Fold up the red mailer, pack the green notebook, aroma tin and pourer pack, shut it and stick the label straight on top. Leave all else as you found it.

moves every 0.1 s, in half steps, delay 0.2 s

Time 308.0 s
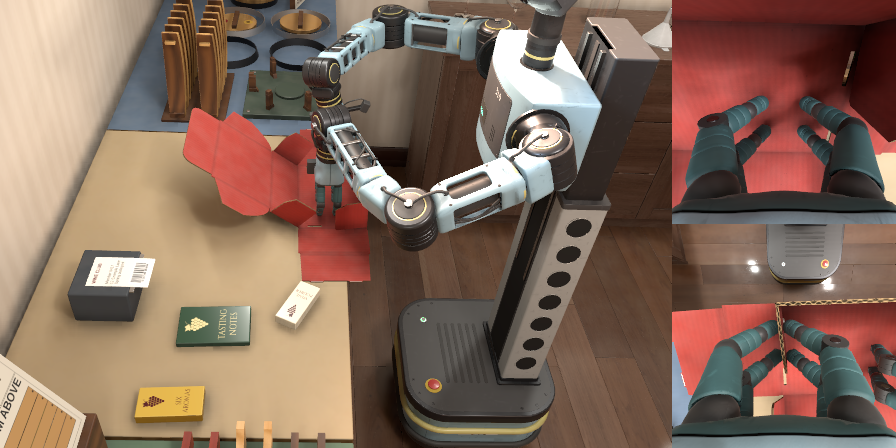C540 R516726593527596500502500400007t519486631i519509631m481512630r481490630e544673655 L507735552500600500506500400031t518523631i519476631m481477631r481524631e545688486

Lt501499500
Rt500501500
hold
hold
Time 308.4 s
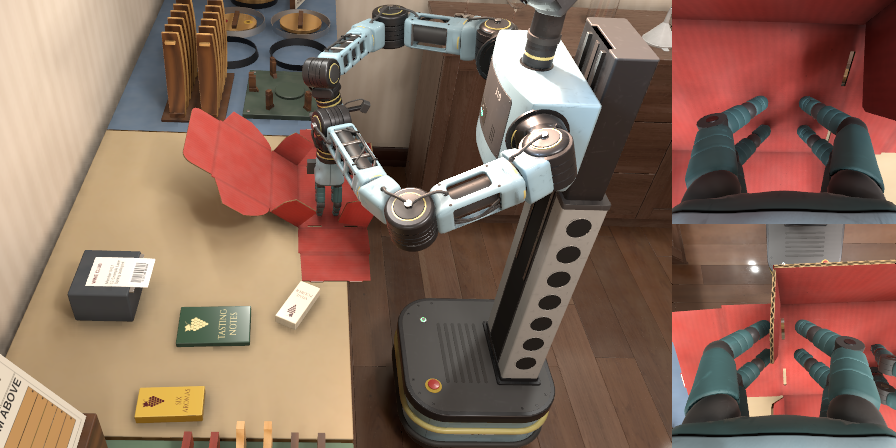C540 R516726593527596501502500400024t519480631i519520631m481519631r481481631e544673655 L507735552500600500506500400031t518523631i519476631m481477631r481524631e545688486

hold
hold
Lt500500501r500501501
R500500500 Li500500501m500499501
hold
hold
R500500500 Lt500501500
Lm500498500
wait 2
R502460500500502508500t500497500i500503500m500503500r500497500 Li500499500m500498500
R500422500501504518500
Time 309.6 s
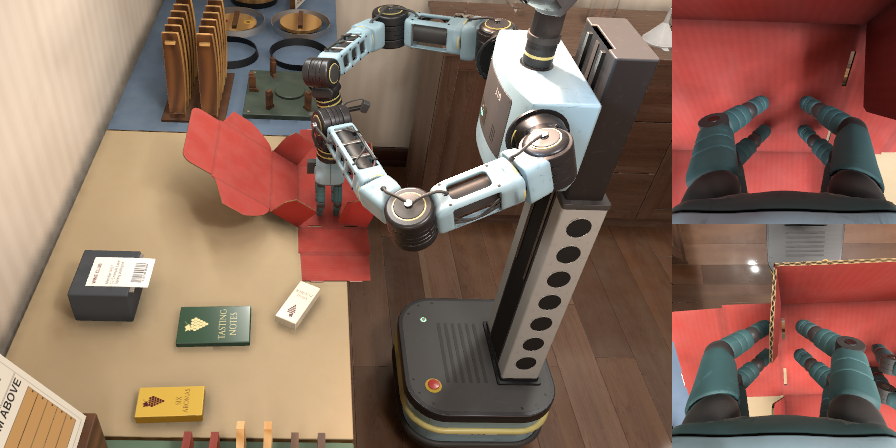C540 R516726593527596501502500400024t519480631i519520631m481519631r481480631e544673655 L507735552500600500506500400031t519524631i519477631m481476631r481524631e545688486

R480406501501510528500e505448516
R452414498501516532500e498452500
R420434495501520534500e489460482 Li500498501
R404450494501524532500e487468475
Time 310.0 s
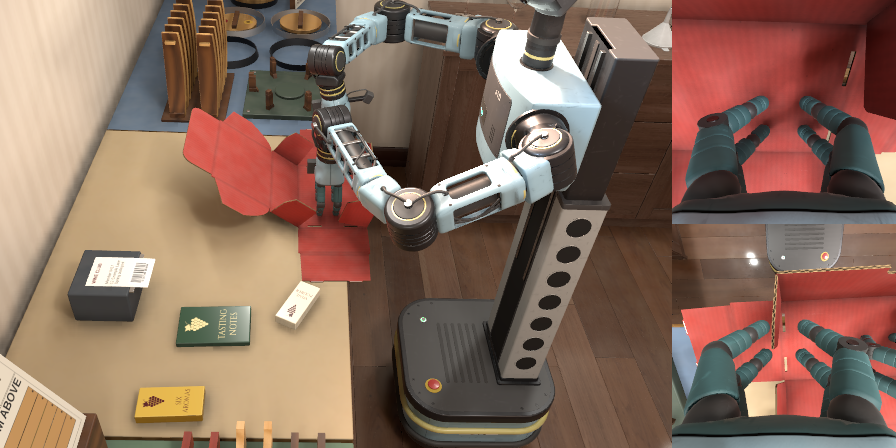C540 R515718593520598500500500400029t519477631i519522631m481522631r481478631e545668657 L507735552500600500506500400031t519524631i519476631m481475631r481524631e545688486

R422468495501518524500e489482478
hold
Lt500501501m500500501
hold
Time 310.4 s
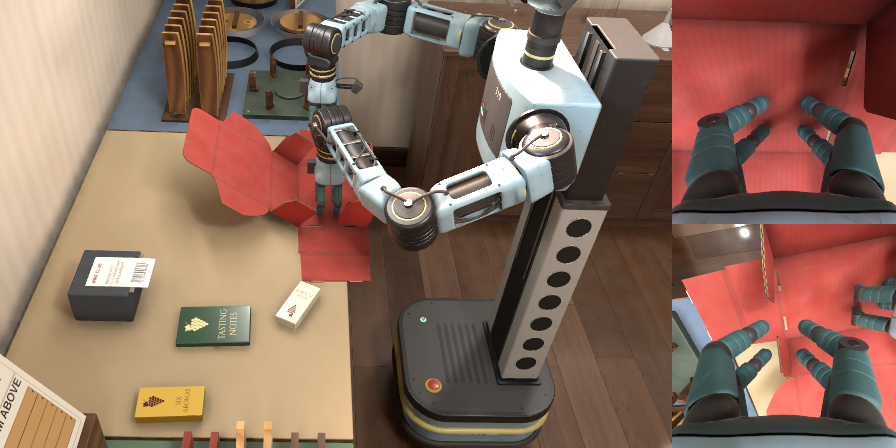C540 R502708592503600500488500401029t519477631i519523631m481522631r481477631e543663655 L507735552500600500506500400031t519524631i519476631m481475631r481524631e545688486

hold
Lt500502500
R478504505494488494500
R436512513481466483500 Lr500500499
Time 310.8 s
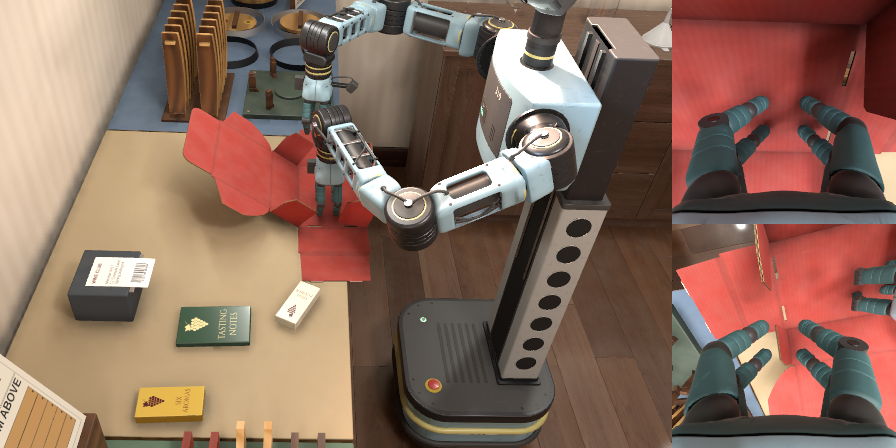C540 R499708592500600500487500401029t519477631i519523631m481522631r481477631e543662654 L507735552500600500506500400031t519524631i519476631m481476631r481524631e545688486

R407522518473448473500
R399530520469444471500 Lm500500499
R419540514473452475500 Li500497500
R450550506479466485500 Lr500500501
